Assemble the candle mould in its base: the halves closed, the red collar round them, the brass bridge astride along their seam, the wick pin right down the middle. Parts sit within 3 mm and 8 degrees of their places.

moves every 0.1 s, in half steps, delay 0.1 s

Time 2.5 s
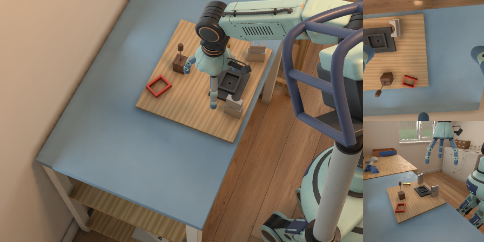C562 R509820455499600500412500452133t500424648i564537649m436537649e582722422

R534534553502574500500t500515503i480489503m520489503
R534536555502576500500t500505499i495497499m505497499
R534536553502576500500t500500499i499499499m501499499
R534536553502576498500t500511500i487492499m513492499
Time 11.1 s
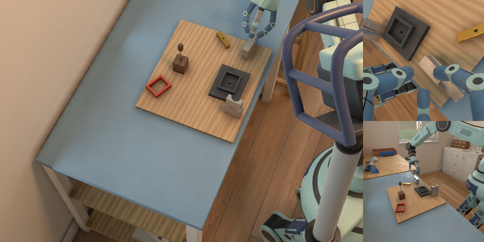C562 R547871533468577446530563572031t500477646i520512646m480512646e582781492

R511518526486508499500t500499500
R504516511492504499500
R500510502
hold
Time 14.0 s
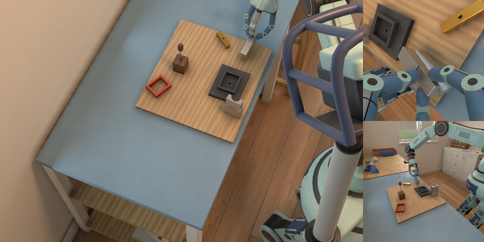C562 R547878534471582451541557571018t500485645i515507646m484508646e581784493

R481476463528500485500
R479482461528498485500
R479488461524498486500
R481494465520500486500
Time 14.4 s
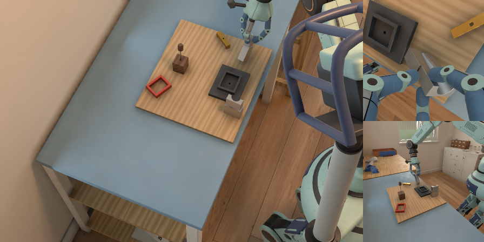C562 R542873526482593469546536581017t500485645i515507646m484508646e576764482

R484500470516500489500
R485502474515500491500
R486504476513500492500
R486506476513500492500
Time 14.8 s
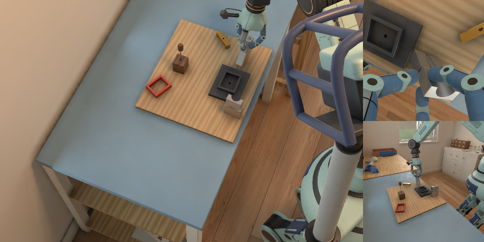C562 R539873520489597481549522584017t500485645i515507645m484507645e572755473

R486508476513500492500
R487510474511500492500
R488510476511500494500
R488510478513500494500
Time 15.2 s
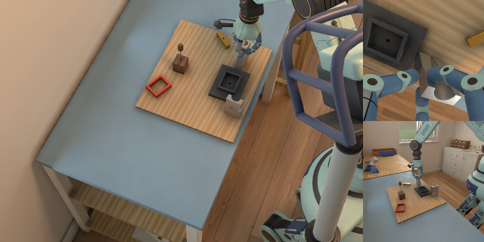C562 R536875515494599490550512586017t500485645i515506645m484507645e569751468

R489508482511500494500
R492504487508500497500
R495502495504500497500
hold
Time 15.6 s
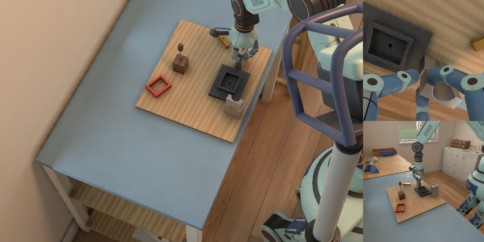C562 R534876512498600496550504586017t500485645i515507646m484507646e566749464

R500500500
hold
hold
hold
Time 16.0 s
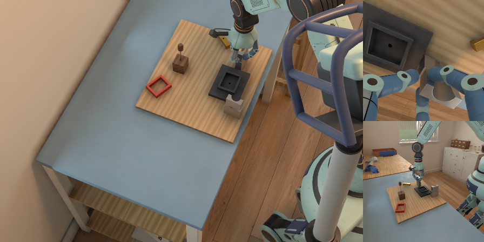C562 R534877512498600497550504587017t500485645i515507646m484507646e566749464

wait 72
Rt500499501i497500499m503500499
R500498498t500496501i500502500m500502500
Rt500492502i504505501m496504501
R497498496t500492501i506505501m495504501
Ri505504501m495504501
R500498498m498502500
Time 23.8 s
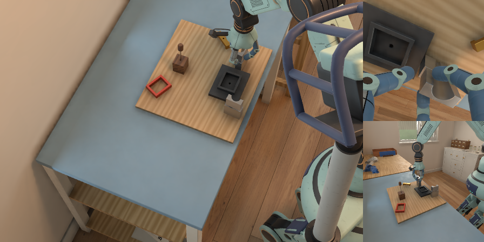C562 R534876511498600497550504586030t500477646i520511647m480511647e566749464

R500490498t500499500i501501500m499501500
R500480498500498500500t500501500i499500500m501499500
R502470502500488500500t500501500
R507462507502476500500
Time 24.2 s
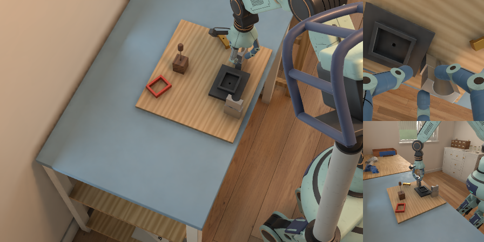C562 R534873511498600497548504587032t500476646i521512647m479512647e566748463

R515466514504456499500t500503499i495497498m505497498
R522476518504440499500t500503500i497498500m503498500
R520490519502440500500t500502500i497498499m504498499
R515500516502452500500t500501501i499500501m501500501
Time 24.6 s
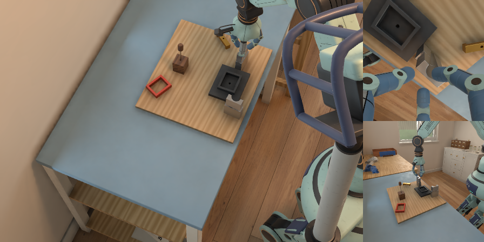C562 R537867514499600499515501599025t500479646i518510646m482510646e569744460

R510508508502472500500t500502500i497498499m504498499
R505510503502488500500t500499500i501500500m499500500
R502506500500496500500t500501500i501500500
Rm498501501
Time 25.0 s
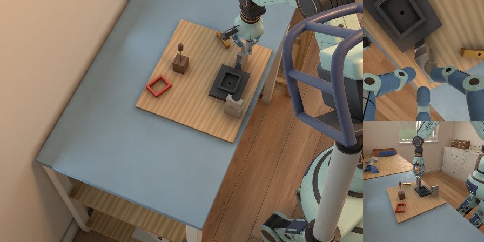C562 R539868516500600500497500600023t500480646i517509646m484509646e570744462

R500500500t500501500
hold
R500502500
R500508500
R500516500
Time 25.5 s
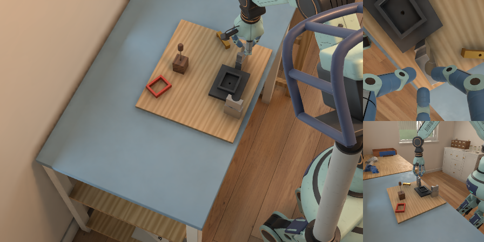C562 R539868516500600500496500600024t500481646i517510646m482510647e570745462

R500524500
R500528500t500505500i497498500m505497499
R500524500
R500518500t500505500i496498500m505498500
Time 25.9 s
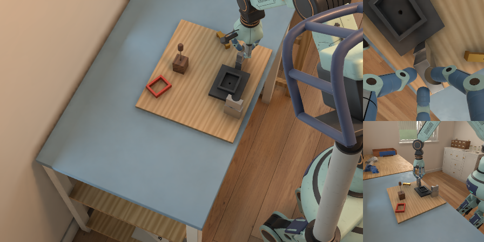C562 R539874516500600500496500600020t500483646i516509646m485509646e569747464

Rt500505500i496498500m504498500
R500502500t500505500i496498500m504498500
Rt500505500i496498500m504498500
Rt500499500i498499500m504498500
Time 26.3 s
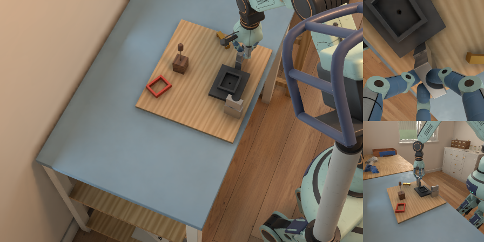C562 R539876516500600500496500600009t500489647i512507647m489506647e568748465

Rt500499500i501500500m504498500
Rm505497500
Rm506497500
Rt500505498i493497497m506497496
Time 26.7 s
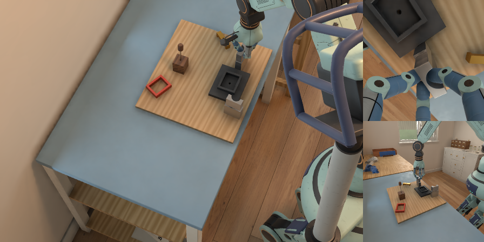C562 R539875516500600500496500600008t500488647i513507647m492504647e568748465

Rt500511494i484491491m513493490
Rt500517490i477487485m520490483
R500492498i477487485m521490484
R499480494500498500500t500515491m520490485
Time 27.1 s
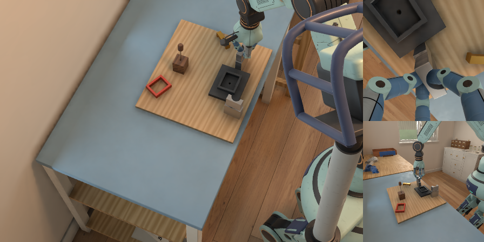C562 R539876516500600500496500600001t500492645i511506646m495501645e568748465

R494464481502494502500i478488485
R487454464503490504500
R479458443503488506500
R477472427503484508500
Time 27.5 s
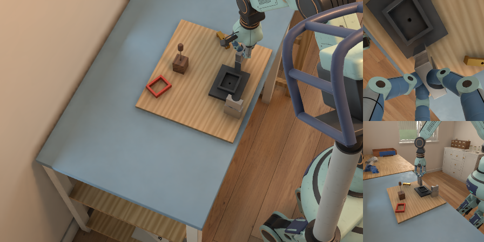C562 R537868510498600501491498600001t500492645i511506646m495501645e569743460

R477490427503484508500
R481502438503488506500
R487506462
R493508481
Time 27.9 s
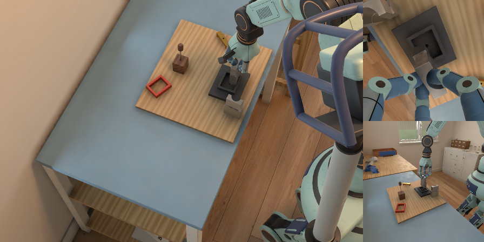C562 R532866496493600504482495598001t500492645i511506646m495501645e570736450

R497504494498498500500
hold
hold
hold
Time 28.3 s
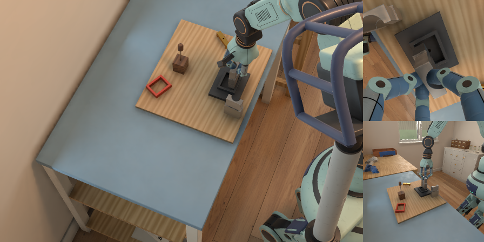C562 R532867495493600503481496598001t500492645i511506646m495501645e569736450

R500502500500504502500
R500504500498506502500
R500504498496506501500
R498502500496506501500
R498504500
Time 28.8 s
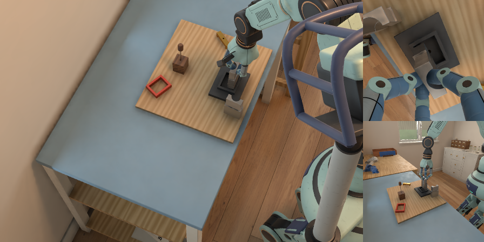C562 R532868495492600503483496599001t500492645i511506646m495501645e569737450

R500506500
R500508500
R500508500
R500508500
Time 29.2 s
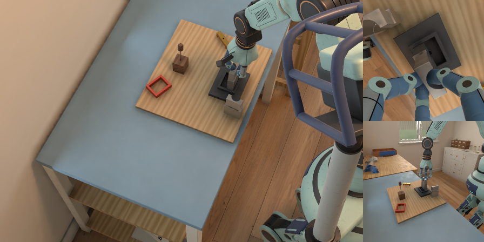C562 R531870494492600501486498599001t500492645i511506646m495501645e569738451

R500508500
R500510500
R500510500
R500506500
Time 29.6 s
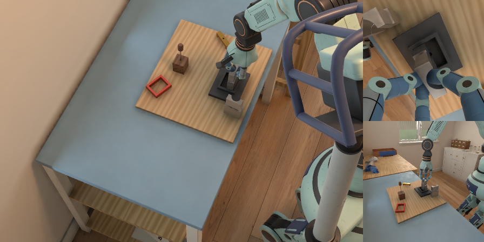C562 R531872495492600501486498599001t500492645i511506646m495501645e568739453

R500504500
hold
R500498500
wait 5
R502500500t500511494i483491489m516492489
Rt500504498i494497497m506497497
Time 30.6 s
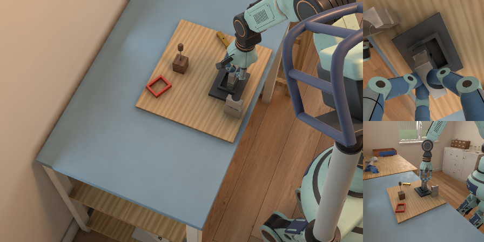C562 R531872495492600501486497599001t500492645i511506646m495501645e567739453

Rt500499500i501500500m499501500
Rt500497500i502501500m497502500
Rt500497500i503502500m496502500
R500500500
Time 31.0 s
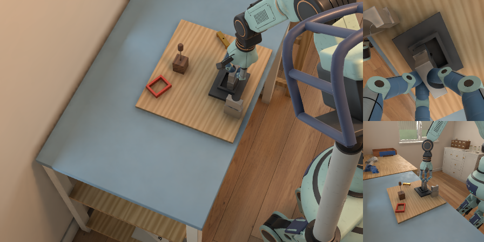C562 R532872495492600501486497599006t500490645i513507647m493502646e568739453

R500490500m498501500
R500480498t500498500m496503500
R499470494500490500500t500497501i499500500
R498466490500474500500t500496501i499500500m496504501
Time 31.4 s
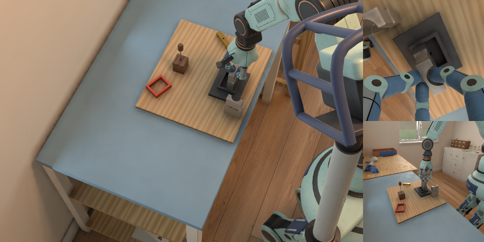C562 R532870494492600501486497599011t500488645i515508647m490504646e568738452

R499474484502452500500i500501500
R498488478502434502500t500497501m498502501
R495496472502422502500i501500500
R495500470502414502500i501500500m499501500
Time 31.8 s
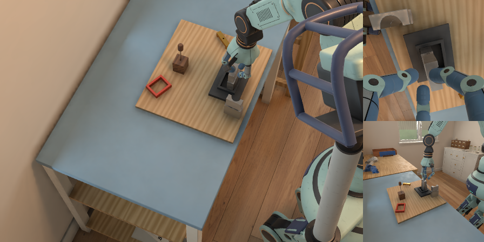C562 R531865491491600500454496589017t500484646i514509647m486508646e571735448

R495500470502414500500t500499500m499501500
R497502470502414500500t500499500m499501500
R497502470502414500500
R495502470504414499500t500499500i501501500m499501500
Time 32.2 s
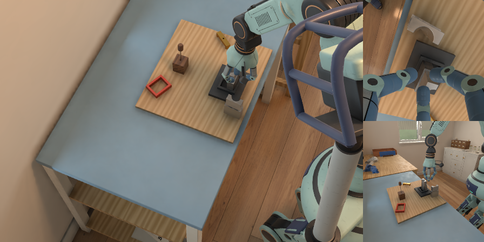C562 R530865484493600497410495544019t500482647i515509647m485509647e570734446

R495500470504414499500
R496502468504414499500t500499500
R497502470504414499500i501500500m499500500
R495502470504414499500i501500500
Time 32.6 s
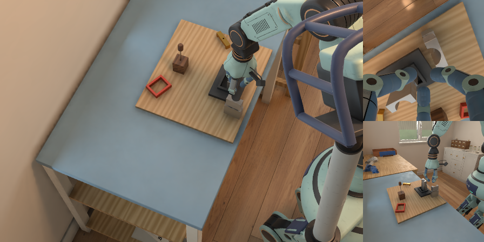C562 R529865478496600496402495481022t500481647i516510647m484509647e569733443

R495500470504416499500m499500500
R497502470504418497500
R497508472504430497500
R496512476504448499500
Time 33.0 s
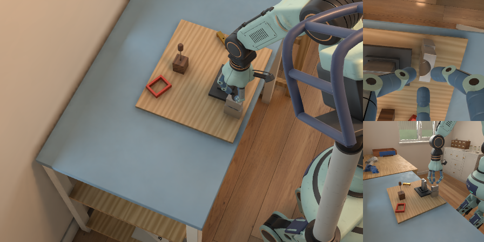C562 R528866471499600498432498426023t500481647i517510647m483509647e568732440

R497514484502470500500
R499512492502486500500
R500508498
hold
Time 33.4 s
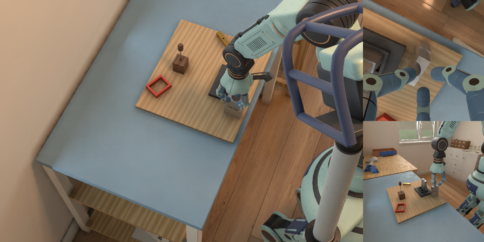C562 R528868468500600500454500411023t500481647i517510647m483510647e566733439

hold
hold
R498504500
R496510501
R496516503
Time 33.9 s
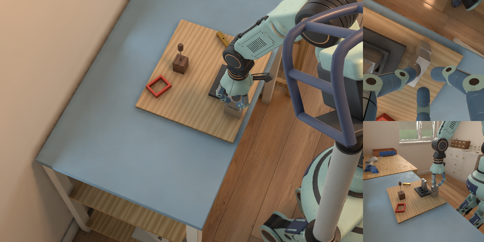C562 R528869468500600500454500411023t500481647i517510647m483510647e566733439

R498520502
R498520502
R500520500t500505500i496498500m504498500
R500516500
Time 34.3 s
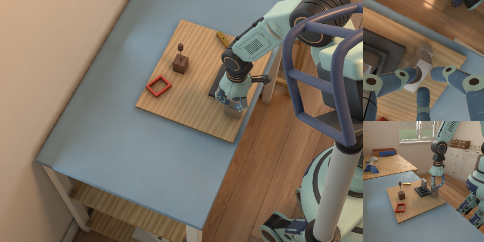C562 R527873468500600500454500411023t500481647i517510647m483510647e563735441

R500512500t500505500i496498500m504498500
Rt500505500i495497500m505497500
R500502500t500505500
Rt500501500i495497500m505497500
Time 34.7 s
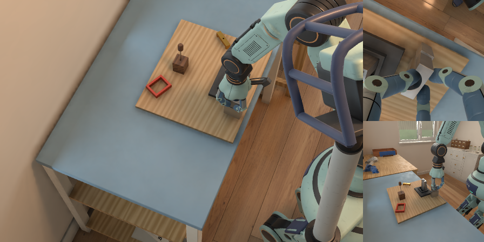C562 R527876468500600500454500411012t500487647i513507647m487507647e562737443

Rt500500499i495497499m500500499
Ri494496499
Ri494496499
Rt500505498i495496497m506496498
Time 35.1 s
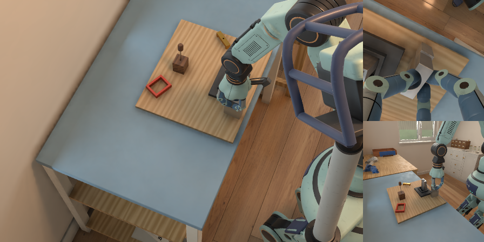C562 R527876468500600500454500411008t500486647i508506647m490507646e561737443

Rt500512494i488491490m514491492
Rt500519490i481487484m521488486
Rt500519489i481487484m520488485
R498490500500502500500
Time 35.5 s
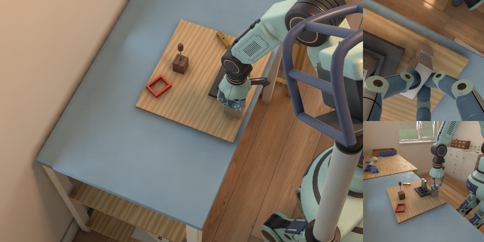C562 R527876468500600500454500411002t500487647i505504646m493505645e561737443

R494480503500508500500
R482470511500524498500
R469462522500542498500
R457464534499560496500
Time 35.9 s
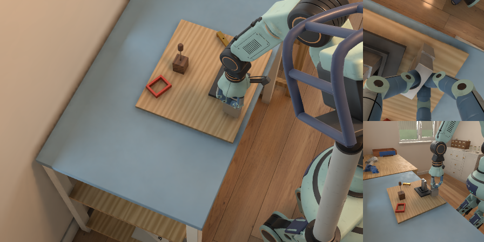C562 R526873469500600500450500413001t500488646i504504645m494504645e563736441

R453470543501576496500
R457482556501582496500
R469490567503582495500
R489496573503582495500
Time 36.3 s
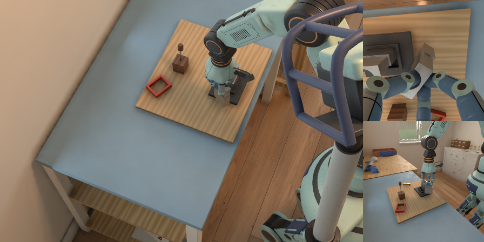C562 R516866478503600499412502453001t500488646i504504645m494504645e560738444

R506498576503582495500
R518502568504572497500
R522506557506560497500
R519508535504538497500
